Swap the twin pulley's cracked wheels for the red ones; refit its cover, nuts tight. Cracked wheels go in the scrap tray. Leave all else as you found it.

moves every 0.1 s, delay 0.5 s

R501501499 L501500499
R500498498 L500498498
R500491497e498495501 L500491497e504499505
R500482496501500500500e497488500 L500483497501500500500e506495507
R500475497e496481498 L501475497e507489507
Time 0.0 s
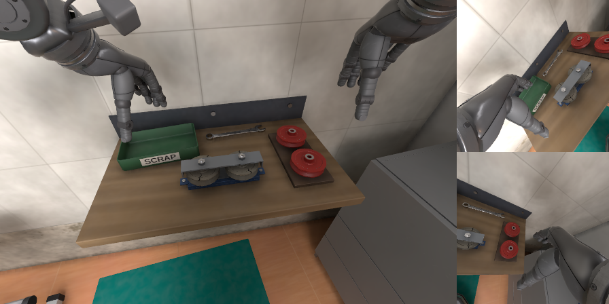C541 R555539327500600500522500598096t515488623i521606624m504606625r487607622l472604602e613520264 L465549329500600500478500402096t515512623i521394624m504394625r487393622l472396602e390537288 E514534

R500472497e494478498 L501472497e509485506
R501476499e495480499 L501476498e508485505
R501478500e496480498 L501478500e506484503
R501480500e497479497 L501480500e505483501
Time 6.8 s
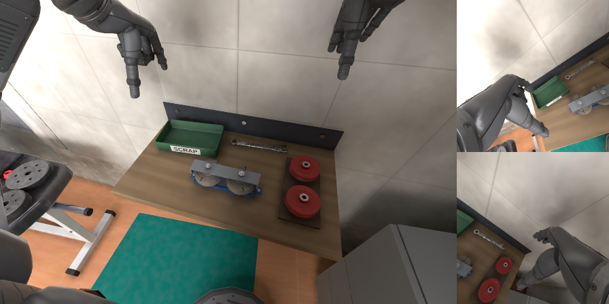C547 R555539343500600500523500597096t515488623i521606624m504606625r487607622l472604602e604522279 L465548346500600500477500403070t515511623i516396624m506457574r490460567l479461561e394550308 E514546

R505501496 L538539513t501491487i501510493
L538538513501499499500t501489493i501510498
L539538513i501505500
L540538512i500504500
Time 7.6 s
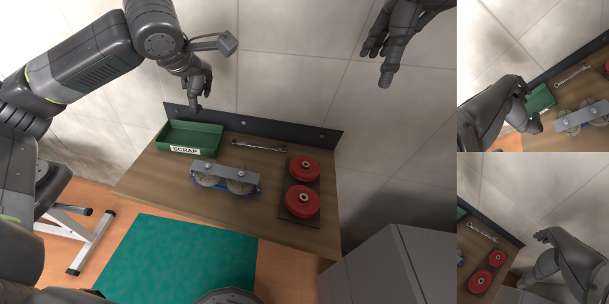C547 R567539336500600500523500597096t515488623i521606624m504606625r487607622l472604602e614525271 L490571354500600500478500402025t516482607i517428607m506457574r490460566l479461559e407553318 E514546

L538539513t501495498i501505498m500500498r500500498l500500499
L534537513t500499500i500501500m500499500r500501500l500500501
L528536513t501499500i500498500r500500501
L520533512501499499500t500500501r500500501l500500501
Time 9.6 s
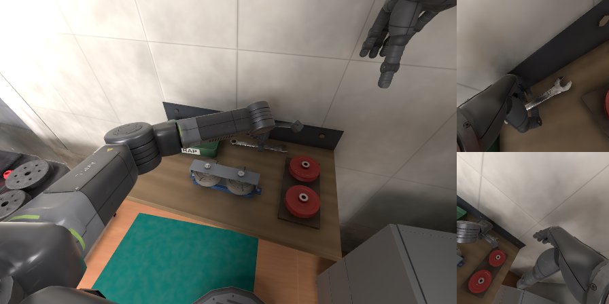C547 R567538336500600500523500597096t515488623i521606624m504606625r487607622l472604602e613524271 L531629378500600500480500402015t517474606i517432607m506456574r490460566l478461560e448579325 E514546

hold
hold
L498501499
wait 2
L500507502501501500500e516498500
L500513505502501500500
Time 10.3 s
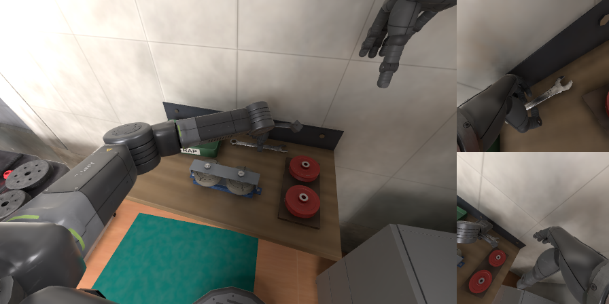C547 R567538336500600500523500597096t515488623i521606624m504606625r487607622l472604602e613524271 L531629378500600500480500402015t517474606i517432607m506456574r490460566l478461560e448579325 E514546

L501517506503501499500
L500517506503500499500
L500515504503500499500
L499512503i500499501
R498501501 L498509502
hold
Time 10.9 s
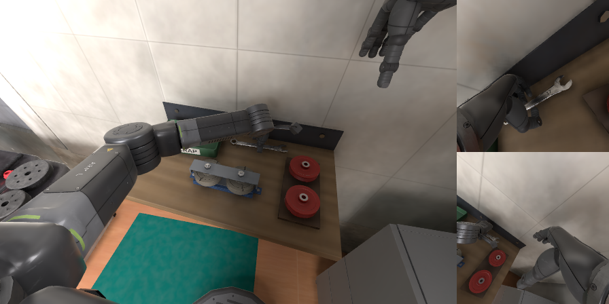C547 R567538336500600500523500597096t515488623i521606624m504606625r487607622l472604602e613524271 L531631379500600502480502402015t517474606i517432607m506456574r490460566l478461560e448579325 E514546

L498508502
Lt501501502
Li500498500
Li499498500
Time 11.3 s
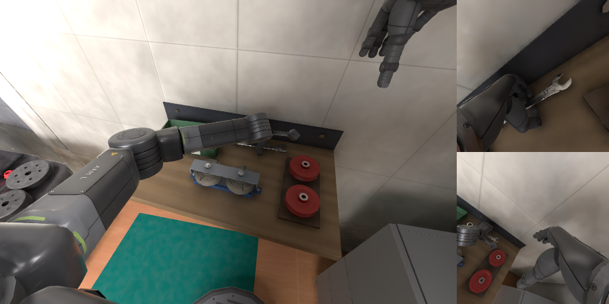C547 R567538336500600501523499597096t515488623i521606624m504606625r487607622l472604602e613524272 L532636381501600506479506402014t517474606i517433607m506456574r490460566l478461560e449582325 E514546

hold
L498507502t501497502i500504500
L498505502i501505500
L498504502t501496501
Li501505500
Lt501497501i500504500
hold
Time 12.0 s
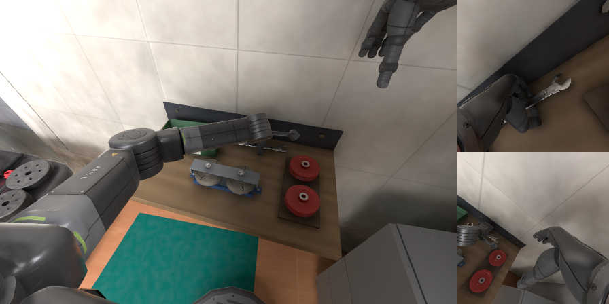C547 R567538336500600500523500597096t515488623i521606624m504606625r487607622l472604602e613524272 L532636381502600506479506402014t517473605i517433608m506456574r490460566l478461560e449582325 E514546

Lt500498499i500504498m500500499l501500499
Lt501489495i502511493m500500497r500500497l501500497
Lt502481490i504518488
Lt502483492i503516490m500500497r500500497l501500497
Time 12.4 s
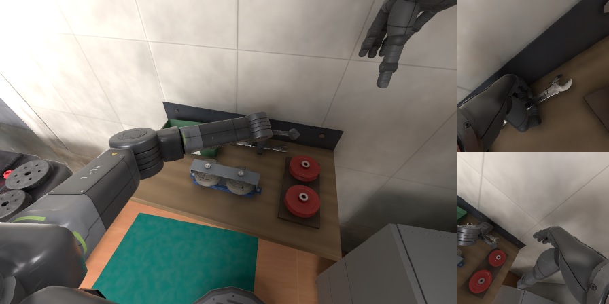C547 R567538336500600500523500597096t515488623i521606624m504606625r487607622l472604602e613524271 L532636381501600505479505402008t517471605i518438608m506456574r490460566l478461560e449582324 E514546

Lt502484493i503517491m500500497r500500497l501500497
Lt502486494i503516492m500500497r500500497
Lt501487494m500500497r500500497l500500498
Lt501490495i502513493m500500497r500500497l500500498
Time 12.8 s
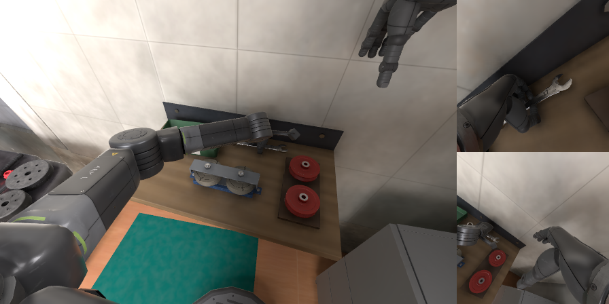C547 R567538336500600500523500597096t515488623i521606624m504606625r487607622l472604602e613524271 L532636381501600505479505402004t517468605i518441606m506456572r490460564l479461558e449582324 E514546

Lt501493497i502510495m500500497l500499498
L498504499t501496499i501508497m500500497r500499498
L498500499t499499499i497504498m500499499
L498493499i499504499m500500501r499498501l500499501
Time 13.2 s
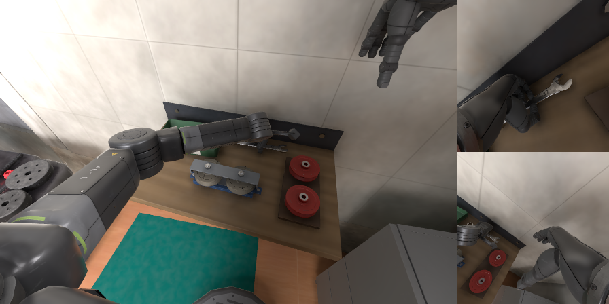C547 R567538336500600500523500597096t515488623i521606624m504606625r487607622l472604602e613524271 L532636381501600505479506402003t517467605i518440607m506456569r490460561l479461555e449582324 E514546

L497483498499500501500t500500499i500504498m500500503
L498473497499500500500i501505498r500499502l500500502
L497466496499500500500t500499499e510480505
R498500498 L497463495498500500500t500497499i501505497
